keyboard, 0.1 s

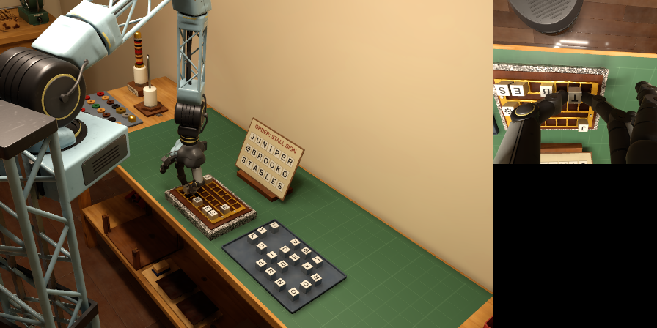R -139 1006 1359, -3 100 4, -63 -5 77, 21, tips 0 -23 176, 30 111 167, 0 21 178, -30 111 167. Camera 1094, 3 56 83, 100 -5 0

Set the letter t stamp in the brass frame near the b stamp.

> f5 w1 x15
